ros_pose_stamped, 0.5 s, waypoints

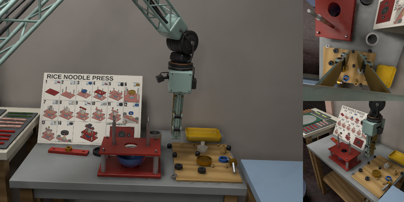R 844 219 875, -2 0 -100, 42 91 -1, 34. Camera 194 -965 1406, 40 87 -30, 91 -41 3
pose: {position: {x: 0.8440, y: 0.2190, z: 0.8749}, orientation: {x: -0.213, y: -0.977, z: 0.002, w: 0.009}}
gripper: {position: 0.0341}

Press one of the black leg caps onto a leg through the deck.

pose: {position: {x: 0.8446, y: 0.2182, z: 0.8288}, orientation: {x: -0.213, y: -0.977, z: -0.001, w: -0.001}}
